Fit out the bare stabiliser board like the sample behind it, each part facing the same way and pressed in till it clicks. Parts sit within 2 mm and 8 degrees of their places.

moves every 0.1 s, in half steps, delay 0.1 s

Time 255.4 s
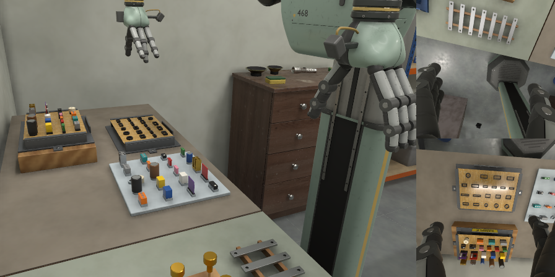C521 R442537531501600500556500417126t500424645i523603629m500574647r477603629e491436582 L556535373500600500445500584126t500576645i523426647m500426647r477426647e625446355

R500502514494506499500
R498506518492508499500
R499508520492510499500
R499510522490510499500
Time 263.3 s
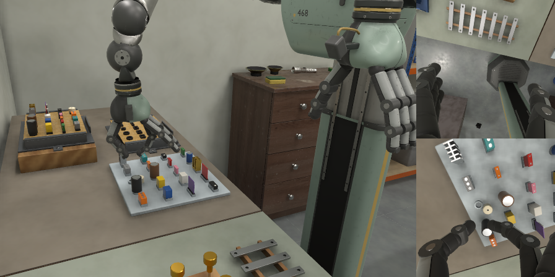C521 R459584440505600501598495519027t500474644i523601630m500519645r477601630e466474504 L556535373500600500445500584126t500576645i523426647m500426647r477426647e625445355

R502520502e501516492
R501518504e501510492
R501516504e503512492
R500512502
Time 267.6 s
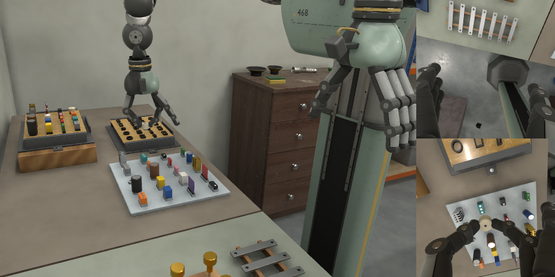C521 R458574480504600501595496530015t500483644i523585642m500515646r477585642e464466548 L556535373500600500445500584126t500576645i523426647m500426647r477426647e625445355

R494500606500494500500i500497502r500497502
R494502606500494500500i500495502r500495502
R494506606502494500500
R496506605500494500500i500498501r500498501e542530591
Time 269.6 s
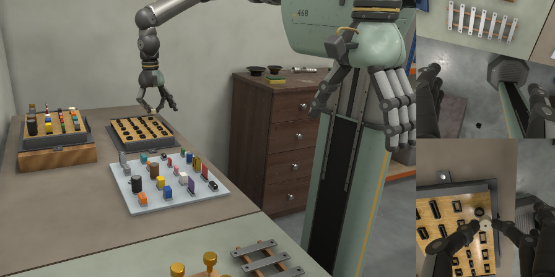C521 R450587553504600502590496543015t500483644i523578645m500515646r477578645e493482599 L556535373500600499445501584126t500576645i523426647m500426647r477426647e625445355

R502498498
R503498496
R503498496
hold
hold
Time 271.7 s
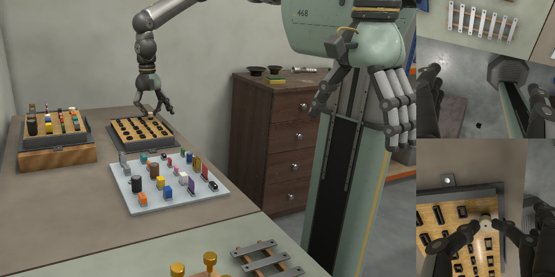C521 R447591553503600502590496543014t500483644i523578645m500515646r477578645e490482597 L556535373500600500445501584126t500576645i523426647m500426647r477426647e625445355

hold
hold
hold
R502508502
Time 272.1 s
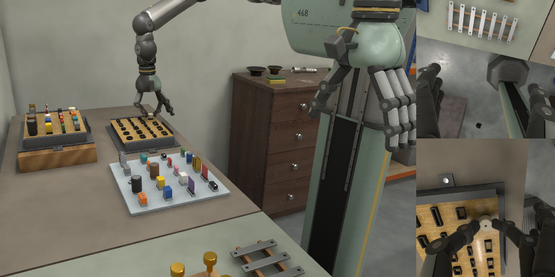C521 R447592553503600502590496543014t500483644i523578645m500515646r477578645e490482597 L556535373500600500445501584126t500576645i523426647m500426647r477426647e625445355

R502518502
R502524502e491506489
R500526502e491508489
R500512502e499506496
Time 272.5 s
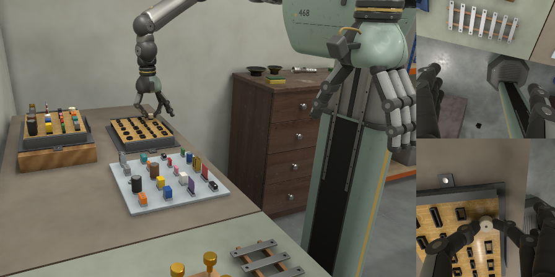C521 R447593553503600502590497543014t500485643i523578645m500516645r477578645e489482596 L557535373500600500445500584126t500576645i523426647m500426647r477426647e625445355

R503496504e504504503
R503496504
R502498502
hold
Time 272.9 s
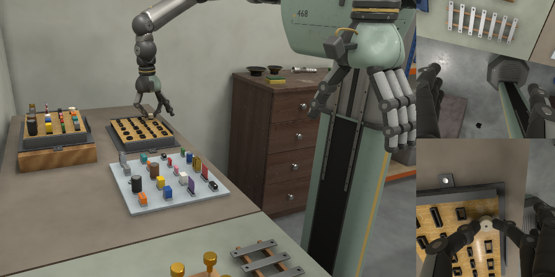C521 R447592553504600502590496543015t500484643i523578645m500516646r477578645e490483597 L556535373500600500445501584126t500576645i523426647m500426647r477426647e625445355

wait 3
Rt500512495m500478491
Rt500499500m500499500
R502500502m500501500
hold
Rt500500499
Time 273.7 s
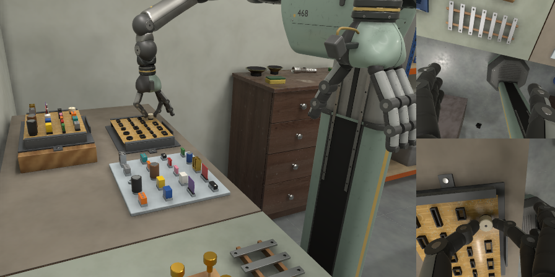C521 R447592553503600502590496543019t500482644i523578645m500518646r477578645e490483597 L556535373500600500445501584126t500576645i523426647m500426647r477426647e625445355

R502496500t500499500m500500499
R502486500t500496500m500503500
R503478496t500496500m500504500
R505470479
R506468457t500498501i500511494m500503500r500511494
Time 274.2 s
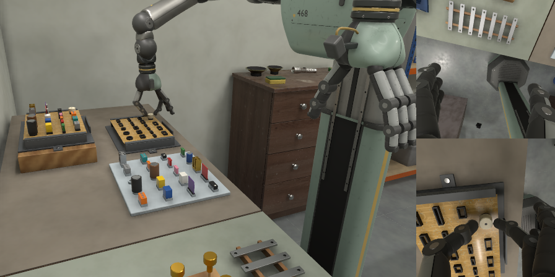C521 R447590552503600502590496543025t500478643i523578645m500521646r477578645e491482598 L556535374500600499445501584126t500576645i523426647m500426647r477426647e625445355

R511472430t500498501i500515491r500515491
R514478409502500498500t500498501i500516491r500516491
R515482401t500498501i500515490r500515490
R514484393i500511492r500511492
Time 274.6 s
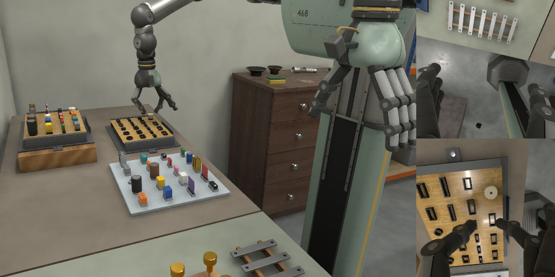C521 R450584537504600502590496543029t500476644i523593637m500523646r477593637e483481589 L556535373500600499445501584126t500576645i523426647m500426647r477426647e625445355

R516488393i500507494r500507494
R518490393
R516490395
R514492395500500500500i500502498r500502498
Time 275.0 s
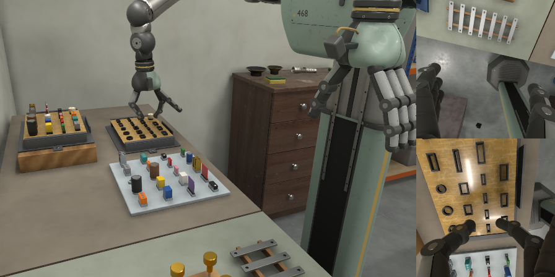C521 R453582513504600502590496543030t500475645i523601631m500523646r477601631e472480573 L556535373500600499445501584126t500576645i523426647m500426647r477426647e625445355

R514494393
R514496395500500498500e461496402
R514496395500498498500i500503497r500503497
R514496391500498500500
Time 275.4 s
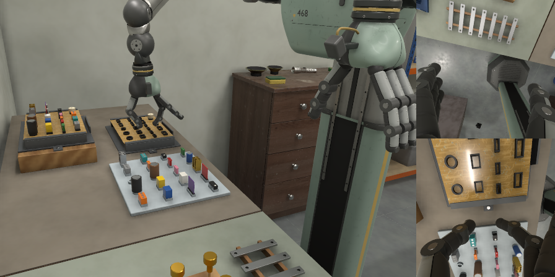C521 R457582490505600503590495543030t500475645i523601631m500523646r477601631e464479553 L556535373500600499445501584126t500576645i523426647m500426647r477426647e625445355

R516498391
R514500395500500500500e492486390
R513500397e496484390
R513500397e502498395
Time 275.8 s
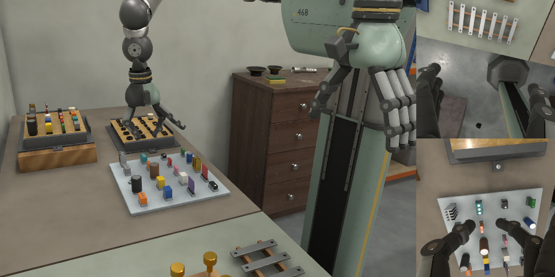C521 R460582467505600503590494544030t500475645i523601631m500523646r477601631e462478529 L556535373500600500445501584126t500576645i523426647m500426647r477426647e625445355

R514504393
R513506395
R512508394
R513512395
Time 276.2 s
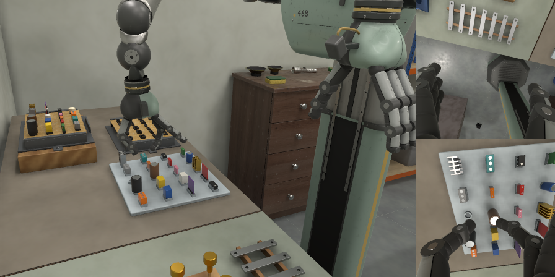C521 R464583443506600503590493544030t500475645i523601631m500523646r477601631e466481506 L556535373500600500445501584126t500576645i523426647m500426647r477426647e625445355

R513514397
R514518403500498500500
R510526424
R505528447498500502500
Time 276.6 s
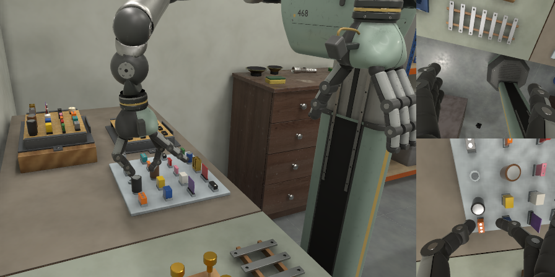C521 R467588421507600504589492544030t500475645i523601631m500523646r477601631e476486484 L556535373500600500445500584126t500576645i523426647m500426647r477426647e625445355

R501528474
R499524494
R501514504
R501502504
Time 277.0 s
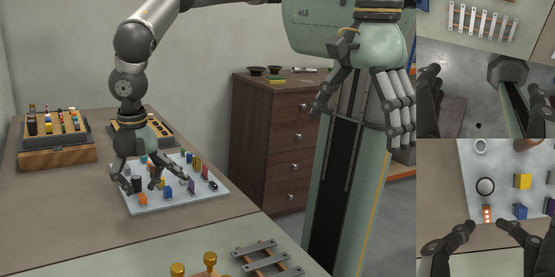C521 R468594416506600504590493544030t500475645i523601631m500523646r477601631e480490480 L556535373500600500445500584126t500576645i523426647m500426647r477426647e625445355

hold
hold
hold
hold
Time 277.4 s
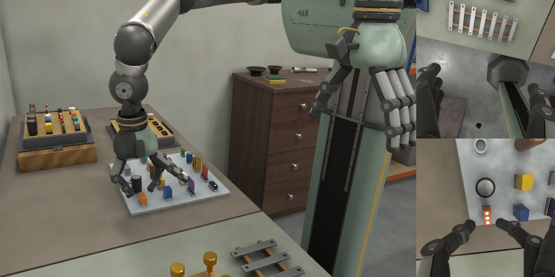C521 R468594416506600503590493544030t500475645i523601631m500523646r477601631e480490480 L556535373500600500445500584126t500576645i523426647m500426647r477426647e625445355

R499498508
hold
R501498506
hold
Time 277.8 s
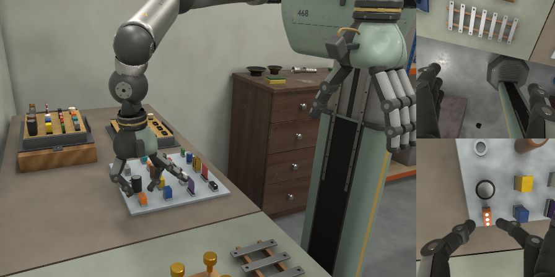C521 R467594417506600503590493544030t500475645i523601631m500523646r477601631e480490480 L556535373500600500445500584126t500576645i523426647m500426647r477426647e625445355

hold
R505510505t500502500i500502498m500499500r500502498
R507520507t500505500m500496500
R505522507
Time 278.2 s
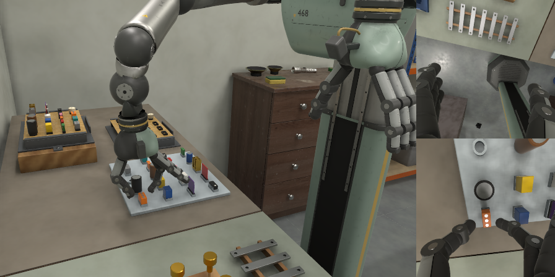C521 R468596417506600503590493544028t500477645i523600631m500522646r477600631e480491481 L556535373500600500445500584126t500576645i523426647m500426647r477426647e625445355

R503516504t500505500m500496500
R501510504t500505500m500496500
Rt500505500m500496500
Rt500505500m500496500
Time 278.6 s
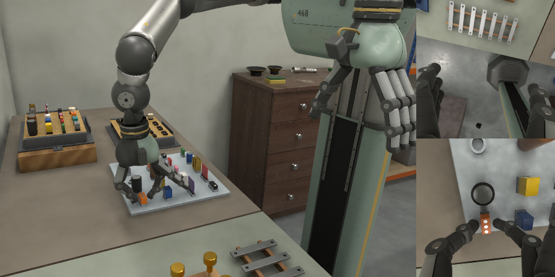C521 R468599417506600503590493544018t500482645i523600631m500517646r477600631e480493480 L556535373500600500445500584126t500576645i523426647m500426647r477426647e625445355

Rt500505500m500496500
Rt500505500m500496500
Rt500505500m500496500
R502496502t500508497i500501499m500488495r500501499
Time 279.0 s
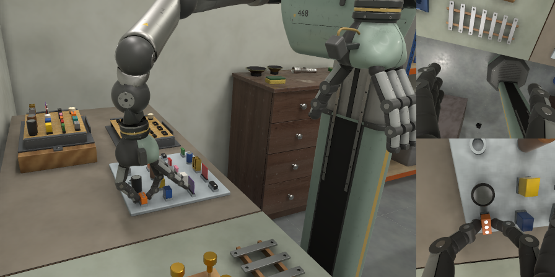C521 R468599417506600503590493544011t500486645i523600631m500515647r477600631e480493480 L556535373500600500445500584126t500576645i523426647m500426647r477426647e625445355

R503488504t500517491i500499501m500473486r500499501
R503476504t500526484i500496503m500461474r500496503
R503458508t500526484i500494505m500461474r500494505
R502446516t500526484i500493505m500459473r500493505
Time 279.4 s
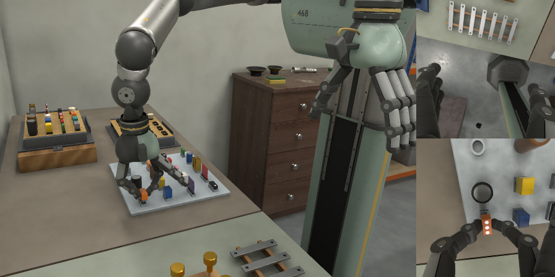C521 R468594417506600503589493544007t500489644i523596635m500513646r477596635e479490482 L556535373500600500445500584126t500576645i523426647m500426647r477426647e625445355

R498442547t500526485i500493505r500493505
R496448577e451456575
R493460598i500494504r500494504
R492472608502500498500
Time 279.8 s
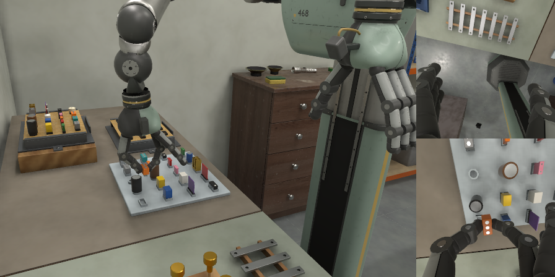C521 R467583431505600503589494544007t500489644i523589640m500514646r477589640e469481498 L556535373500600500445500584126t500576645i523426647m500426647r477426647e625445355

R490480612
R491484612
R492490610
R491492614
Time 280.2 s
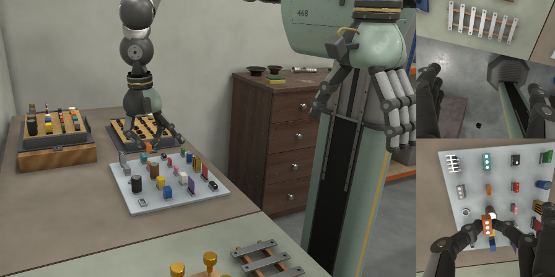C521 R464580455505600503589494544007t500489644i523586642m500514646r477586642e462478521 L556535373500600500445500584126t500576645i523426647m500426647r477426647e625445355

R492494612
R492496612
R490498612e509492598
R490500610e513492601
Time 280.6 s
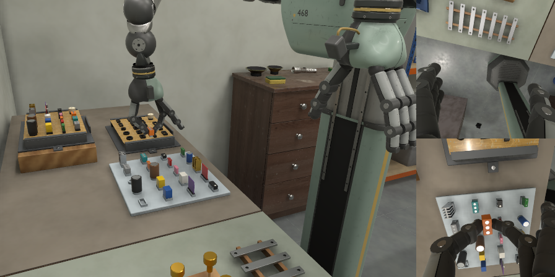C521 R461579479505600503589494544007t500489644i523586642m500514646r477586642e463476544 L556535373500600500445500584126t500576645i523426647m500426647r477426647e625445355

R490500610e521498598
R493504612500500498500e527502601
R490504610e533504599
R491508612500500500500e540508592
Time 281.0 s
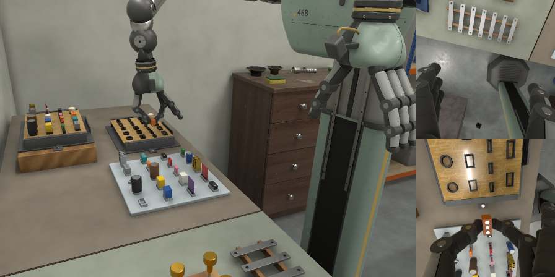C521 R458579503506600503589494544007t500489644i523586642m500514646r477586642e469477567 L556535373500600500445500584126t500576645i523426647m500426647r477426647e625445355

R492510610e544508587
R490512608e547510579
R489514604e548512570
R493518598e544512559
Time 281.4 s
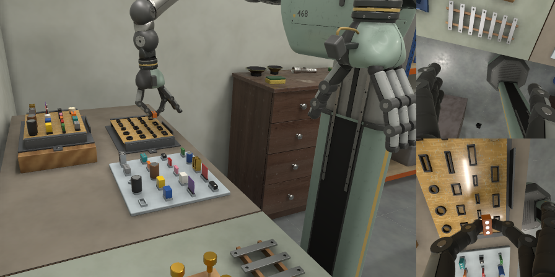C521 R455582526506600503589494545007t500489644i523586642m500514646r477586642e479479585 L556535373500600500445500584126t500576645i523426647m500426647r477426647e625446355

R495522581500500502500
R496526561
R498526534
R499520510
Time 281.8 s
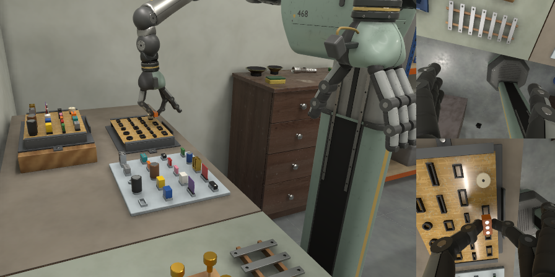C521 R453588540505600503589494545007t500489644i523586642m500514646r477586642e486481592 L556535374500600499445501584126t500576645i523426647m500426647r477426647e625445355

R502512502
hold
R502498500
hold
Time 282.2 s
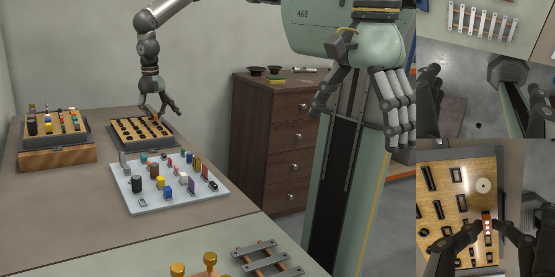C521 R453589540505600503589494545007t500489644i523586642m500514646r477586642e485482592 L556535373500600500445501584126t500576645i523426647m500426647r477426647e625445355

hold
hold
R502498498
R503498496t500525486i500499500m500459472r500499500
hold
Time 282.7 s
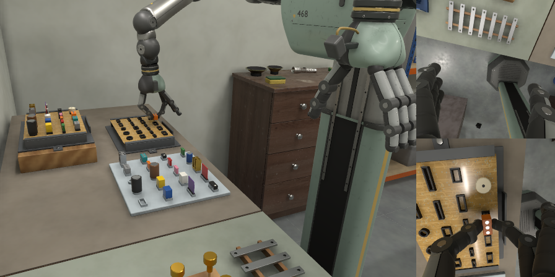C521 R453589540505600503589494545007t500489644i523586642m500514646r477586642e485482592 L556535373500600500445501584126t500576645i523426647m500426647r477426647e625445355

hold
R502498500i500496502r500496502
hold
R502500500500500498500
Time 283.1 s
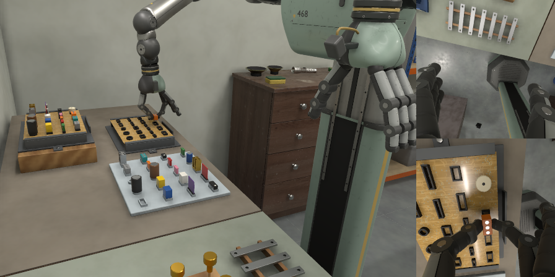C521 R453589539505600503589494545007t500489644i523583643m500513646r477583643e485481592 L556535373500600500445501584126t500576645i523426647m500426647r477426647e625445355

R502504500503500492500i500497501r500497501
R500508500505500491500
R500512500
R502510500500500498500i500498501r500498501
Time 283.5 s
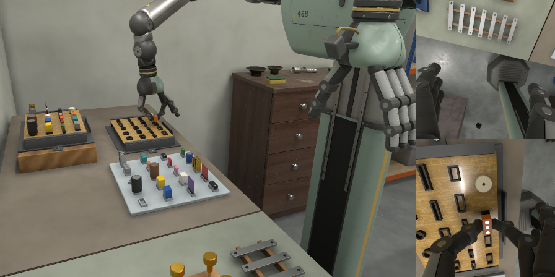C521 R453591539510599506589489544007t500489644i523579644m500513646r477579644e482482588 L556535373500600500445501584126t500576645i523426647m500426647r477426647e625445355

hold
hold
hold
hold
R500510500
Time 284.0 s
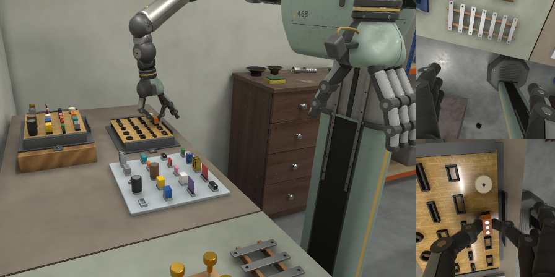C521 R453592539510599505589489544007t500489644i523578645m500514646r477578645e482482588 L556535373500600499445501584126t500576645i523426647m500426647r477426647e625445355

R500520502
R500524502
R500526502t500525485m500459474
R502512502
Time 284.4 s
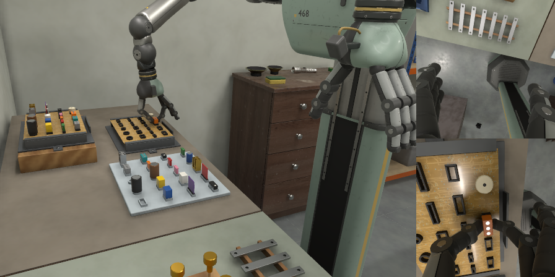C521 R453593539510599505589489544007t500490643i523578645m500514645r477578645e481482587 L557535373500600500445500584126t500576645i523426647m500426647r477426647e625445355

R503496504500500500500
R503494504
hold
hold
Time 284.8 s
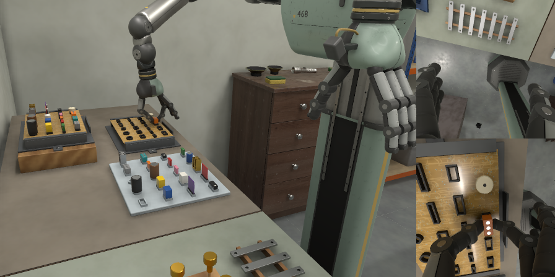C521 R453593539510599505589489544007t500490643i523578645m500515646r477578645e482482588 L556535373500600500445501584126t500576645i523426647m500426647r477426647e625445355

hold
R500510500t500528483m500455469
R500524500t500530481m500453465
R500532502m500452465
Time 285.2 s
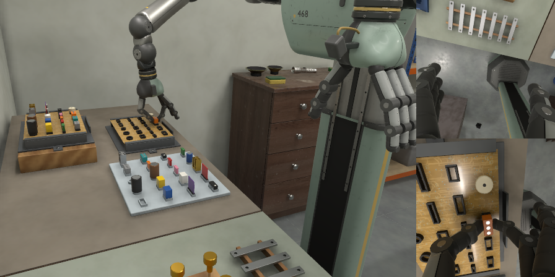C521 R453593539510599505589489544007t500490643i523578645m500515645r477578645e481482587 L556535373500600500445500584126t500576645i523426647m500426647r477426647e625445355

R502536502m500452465
R503514504
R504492503
R504490503
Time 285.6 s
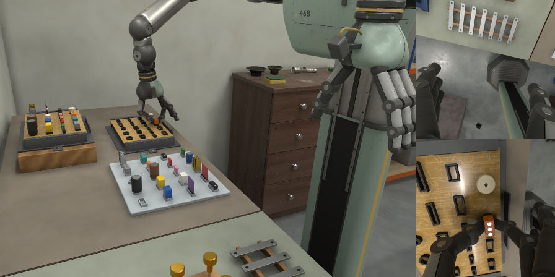C521 R453594539510599505589489544006t500492642i523578645m500516646r477578645e481482587 L556535373500600500445500584126t500576645i523426647m500426647r477426647e625445355

hold
hold
hold
Rt500523486m500461475
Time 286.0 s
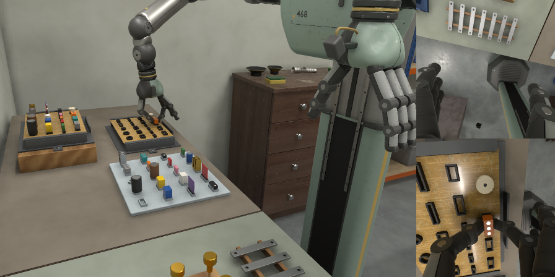C521 R453593539510599505589489544007t500491642i523578645m500515646r477578645e482482588 L556535373500600500445501584126t500576645i523426647m500426647r477426647e625445355

R502496500t500509496m500485494
Rt500500499m500501500
R502496502t500499500
R502496502
R502494502t500500499m500500499
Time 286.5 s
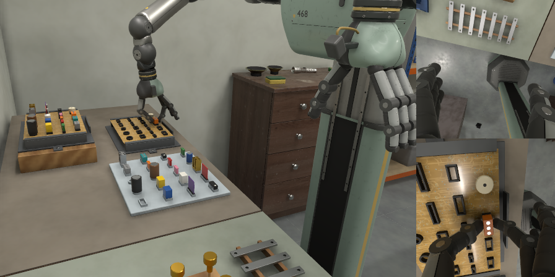C521 R453593539510599505589489544012t500488643i523578645m500517647r477578645e482482588 L556535373500600500445501584126t500576645i523426647m500426647r477426647e625445355

R502486500t500498499m500502499
R501476496t500497499m500504499
R503468479t500497500
R505464459t500495501i500507497m500502501r500507497
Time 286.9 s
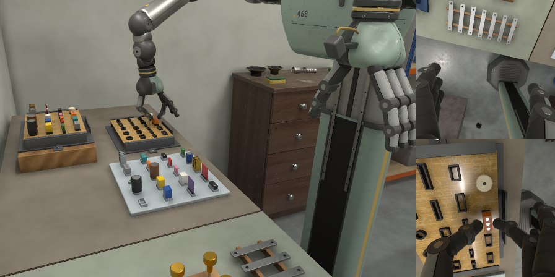C521 R453589538510599505589489544017t500486642i523578645m500520646r477578645e482481588 L556535374500600499445501584126t500576645i523426647m500426647r477426647e625445355

R505468431t500495502i500514492m500500501r500514492
R506472406500500502500t500494502i500516491r500516491
R506480394i500513491r500513491
R508486392i500512491r500512491
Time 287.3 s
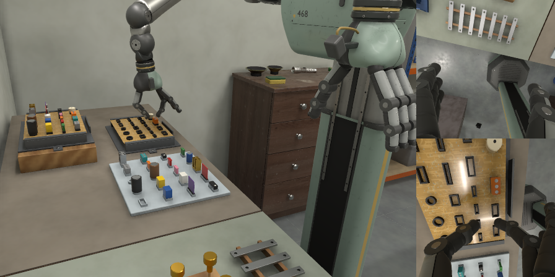C521 R454583519509600505589490544022t500480644i523594636m500520647r477594636e474480577 L556535373500600500445501584126t500576645i523426647m500426647r477426647e625445355

R508492390498500502500t500498501i500505496r500505496
R508496388i500508493r500508493
R506502388
R506508388i500504496r500504496
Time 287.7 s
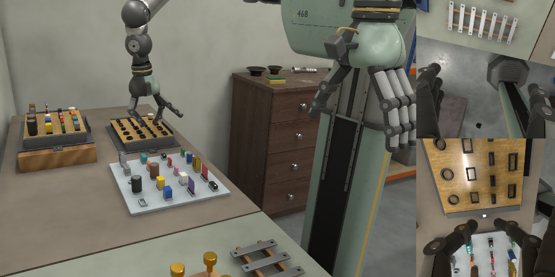C521 R456583495508600504589491544024t500479645i523600632m500520647r477600632e465480558 L556535373500600499445501584126t500576645i523426647m500426647r477426647e625445355

R505514397498500502500i500504497r500504497
R505522402e483510401
R504530423498500502500
R503536447i500501499r500501499
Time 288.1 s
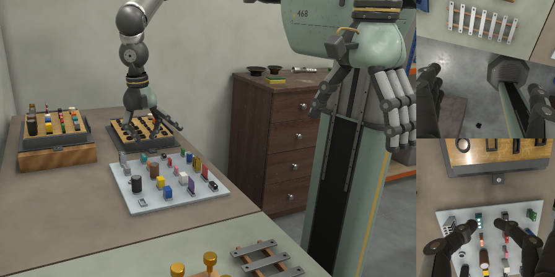C521 R457588474507600504589492544024t500478645i523602629m500520647r477602629e462483538 L556535373500600500445500584126t500576645i523426647m500426647r477426647e625445355

R503536475
R501528494
hold
R501504504
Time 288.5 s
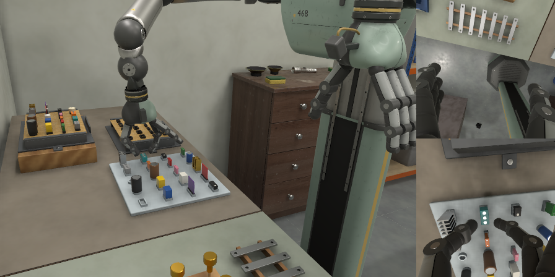C521 R458594470507600503589492544024t500478645i523603629m500520647r477603629e462486533 L556535373500600500445500584126t500576645i523426647m500426647r477426647e625445355

R500498502500500502500
hold
hold
hold
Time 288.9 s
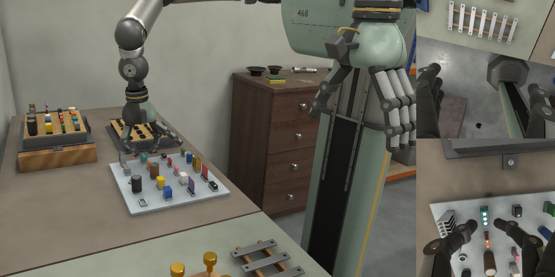C521 R458594470506600504589493544024t500478645i523603629m500520647r477603629e462486533 L556535373500600500445500584126t500576645i523426647m500426647r477426647e625445355

hold
R501500504
hold
R501498504
hold
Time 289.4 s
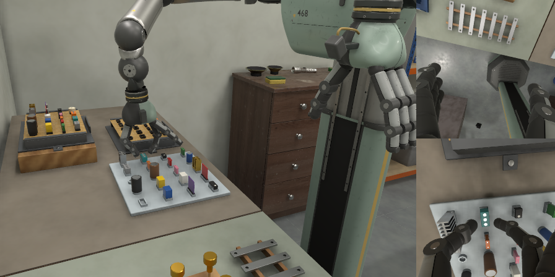C521 R458594471506600504589493544024t500478645i523603629m500520647r477603629e462486533 L556535373500600500445500584126t500576645i523426647m500426647r477426647e625445355

hold
hold
R501508504t500504500m500496500
R499516506t500505500m500495500
R499518506t500505500m500495500
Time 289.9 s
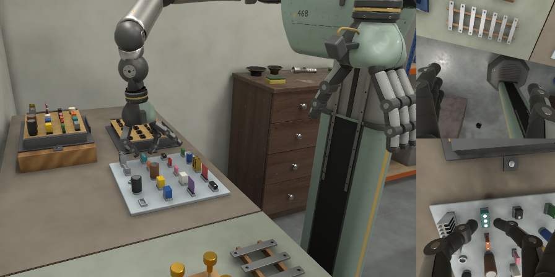C521 R457596471506600504589493544020t500481645i523603629m500518647r477603629e462487533 L556535373500600500445500584126t500576645i523426647m500426647r477426647e625445355

R500514502t500505500m500495500
Rt500505500m500495500
R502502500t500505500m500495500
Rt500504499m500494498
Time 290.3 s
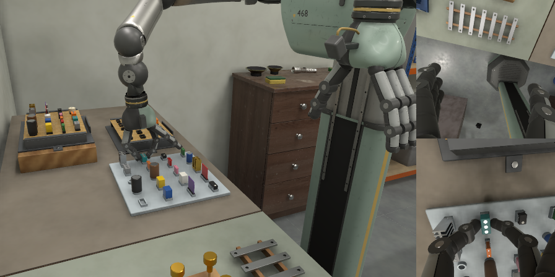C521 R457598471506600504589493544011t500485645i523603629m500514647r477603629e462488533 L556535373500600500445500584126t500576645i523426647m500426647r477426647e625445355

Rt500511495i500496504m500481491r500496504
Rt500519490i500494505m500470483r500494505
Rt500522488i500494505m500467480r500494505
R500496502t500524486i500494505m500463476r500494505
R502488502t500530481i500494505m500455465r500494505
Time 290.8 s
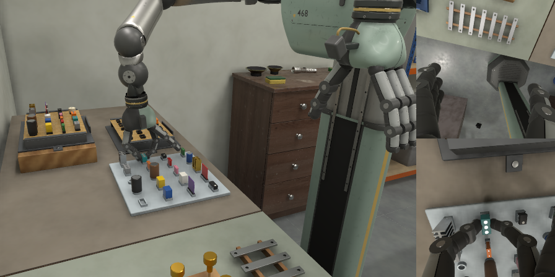C521 R457598471507600504589493544008t500487644i523597634m500512646r477597634e462488533 L556535373500600500445500584126t500576645i523426647m500426647r477426647e625445355

R503480504t500531480i500493505m500454463r500493505
R504468512t500531480m500453462
R503458526
R505456550i500496503r500496503
